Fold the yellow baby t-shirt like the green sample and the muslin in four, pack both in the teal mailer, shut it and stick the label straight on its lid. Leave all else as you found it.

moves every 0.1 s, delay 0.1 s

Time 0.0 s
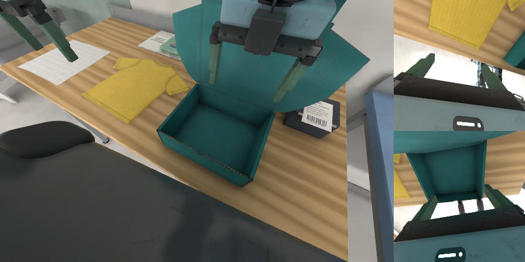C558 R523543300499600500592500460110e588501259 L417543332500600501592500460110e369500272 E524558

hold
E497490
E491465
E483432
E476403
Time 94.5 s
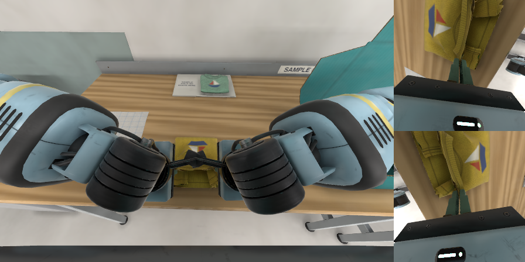C550 R517588292491589546500454589006e595535292 L486588292509589545500545411005e408525290 E500550

R500500501 L500500501
R500500503 L500500503 B498500500
R500500505 L500500505 B495500500
R500500506 L500500506 B493500500
R500499508 L500499508 B491500500
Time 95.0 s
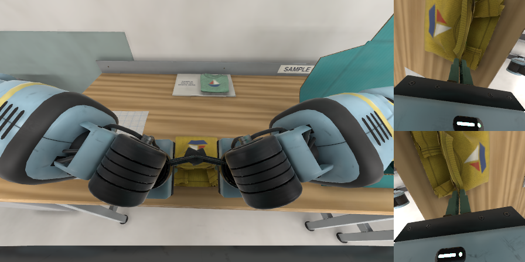C550 R517588294491589546500454589006e595535292 L486588294509589545500545411005e408525290 E500550

R500500510 L500500510 B490500500
R500500512 L500500512 B488500500
R501500513 L500500513 B487500500
R501500514 L500500514 B485500500
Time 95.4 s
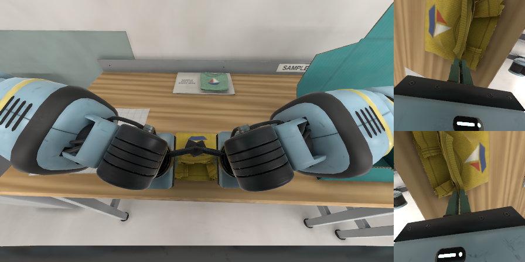C550 R517588299491589545500454589006e597535291 L486588299509589545500545411005e406526289 E500550

R500500515e502496498 L500500515 B485500500
R500500516500500499500e501496499 L500500516 B484500500
R500500516 L500500516 B484500500
R500501515 L500501515 B484500500
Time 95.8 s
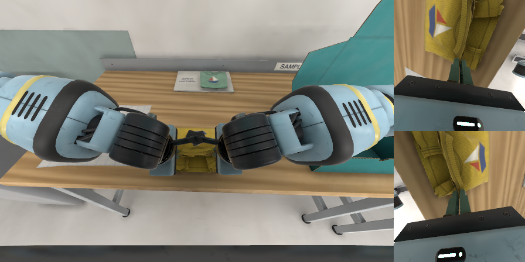C550 R517590306492589545500455589006e598535291 L486589306508589545500545411005e405527289 E500550

R500499515 L500499515 B485500500
R500499514 L500500515 B486500500
R500500514 L500500514 B486500500
R500501513 L500500513501500500500 B487500500
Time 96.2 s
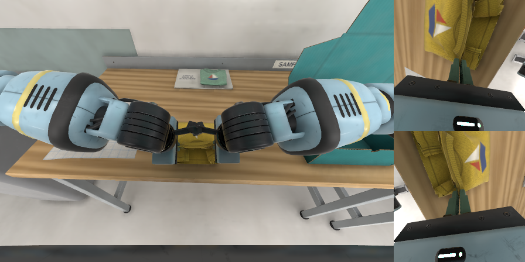C550 R517589312492589545500455589006e599536290 L486589312508589545500545411005e405528289 E500550

R500500510 L500500511 B489500500
R500500509 L500500509 B491500500
R500500508 L500500508e500497500 B493500500
R500500505 L500500505 B495500500
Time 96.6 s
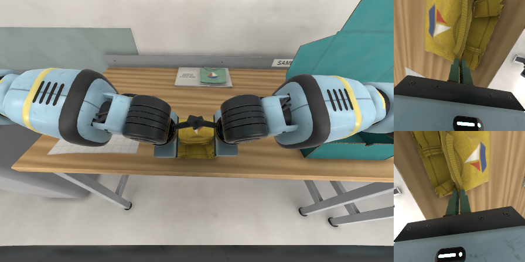C550 R517589316491589545500455589006e599536290 L486589316508589545500545411005e405528289 E500550

R500500503 L500500503 B497500500
hold
hold
hold
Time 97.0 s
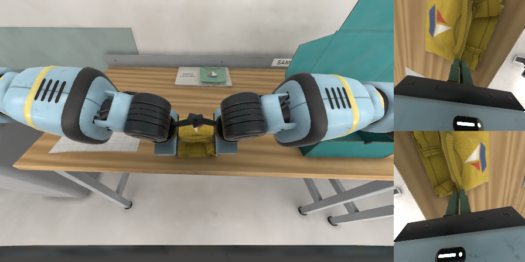C550 R517589317491589545500454589006e599536290 L486589317508589545500546411005e405527289 E500550

R500500499501500500500 L500500499501500500500
R500501498503500500500 L500501498503500500500
R501502497505500500500 L500502497505500500500
R501502496507500500500 L500503496507500500500
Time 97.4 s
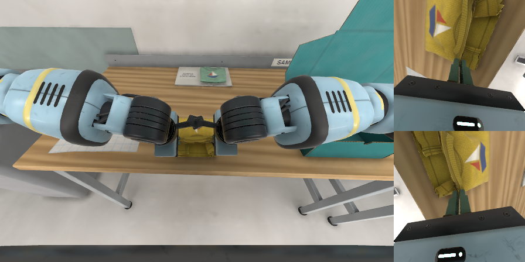C550 R517590316491587549500451587006e599536290 L486590316508587549500549413005e405528289 E500550

R500502495508500500500 L499503495508500500500
R500502494508500500500 L500502494508500500500
R500502495508500500500 L500502495508500500500
R500502495508500500500 L500503495508500500500
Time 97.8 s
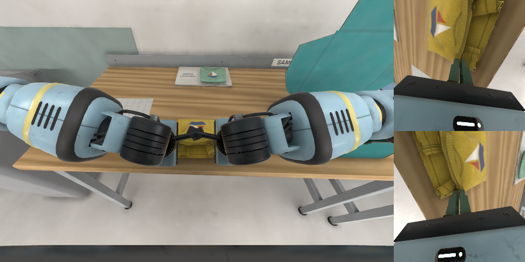C550 R517591314491580559500441580006e598538291 L486591314509580559500559420005e406529290 E500550

R500503495508500500500 L499503495508500500500
R500502495508500500500 L499503495508500500500
R501502495508500500500 L499503495508500501500e508503503
R500502495508500500500 L500502496507500501500e508502503
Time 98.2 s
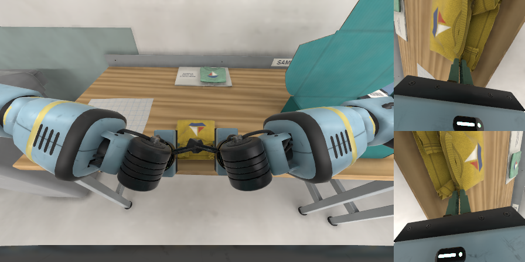C550 R517592312491572568500431573006e596540291 L486592312509572569500569427005e408532291 E500550

R500502496506500500500 L500501497505500500500e506502502
R500502497503500500500 L499502497503500500500e505502501
L500500499502500500500
R500499500501500500500
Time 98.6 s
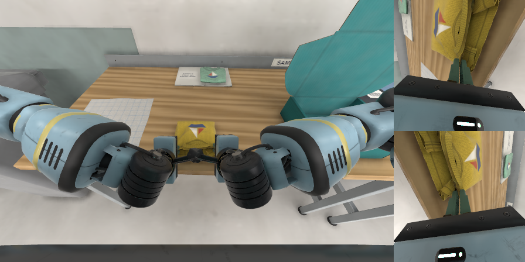C550 R517593311491568573500427568005e595542292 L486593312509568573500573432005e410533292 E500550

hold
hold
R500499500500500500507 L500499499500500500507
R500498499500500500515 L500498499500500500515
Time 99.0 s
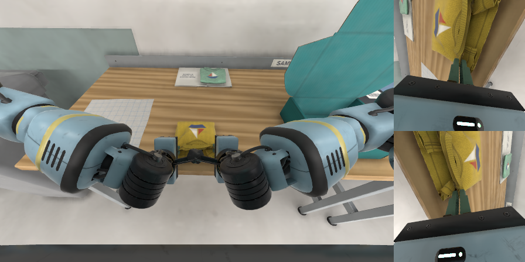C550 R517593311491568573500427568005e595542292 L486593311509568573500573432011e410533292 E500550

R500498497 L500498497
R500498495500500500505 L500498495500500500504
R500498492499500500500 L500498492499500500500
R500499490497500500500 L500498490498500500500
